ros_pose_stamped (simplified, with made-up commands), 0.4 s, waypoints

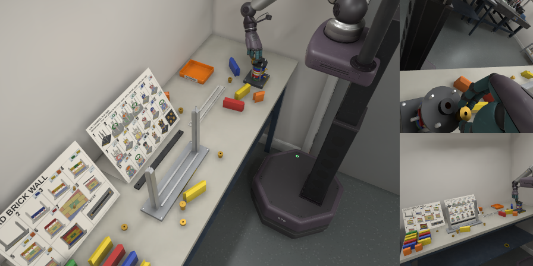R 428 -80 151, 0 0 -100, -72 69 1, 18, tips 8 30 124, 24 60 124, 6 67 125, -10 43 55, -22 42 51. Base. Camera -60 1315 1258, 33 -56 -76, -86 -51 0
pose: {position: {x: 0.4277, y: -0.0804, z: 0.1511}, orientation: {x: 0.392, y: -0.920, z: -0.003, w: 0.001}}
gripper: {position: 0.0179}
thumb: {thumb_x: 0.0082, thumb_y: 0.0303, thumb_z: 0.1239}
index: {index_x: 0.0242, index_y: 0.0597, index_z: 0.1244}
middle: {middle_x: 0.0057, middle_y: 0.0666, middle_z: 0.1254}
ring: {ring_x: -0.0100, ring_y: 0.0433, ring_z: 0.0554}
little: {little_x: -0.0218, little_y: 0.0419, little_z: 0.0509}
base: {forward: 0.0000, left: 0.0000, turn_left: 0.000}

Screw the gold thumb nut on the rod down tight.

pose: {position: {x: 0.4289, y: -0.0788, z: 0.1510}, orientation: {x: 0.390, y: -0.921, z: -0.002, w: -0.001}}
gripper: {position: 0.0323}
thumb: {thumb_x: 0.0139, thumb_y: 0.0231, thumb_z: 0.1249}
index: {index_x: 0.0232, index_y: 0.0702, index_z: 0.1257}
middle: {middle_x: 0.0066, middle_y: 0.0693, middle_z: 0.1254}
ring: {ring_x: -0.0099, ring_y: 0.0406, ring_z: 0.0634}
little: {little_x: -0.0209, little_y: 0.0392, little_z: 0.0568}
base: {forward: 0.0001, left: 0.0000, turn_left: 0.000}
